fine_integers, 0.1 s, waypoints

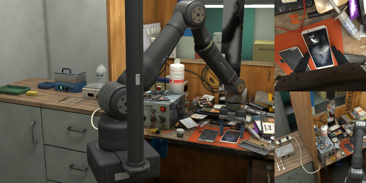R 116 -555 15, 0 0 -100, -71 -70 0, 77. Camera -1116 336 597, 91 -33 -25, -34 -94 -1
11628,-55464,1506,29003,-12068,7,7681

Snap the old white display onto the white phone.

11645,-55444,1465,28983,-11984,9,6000
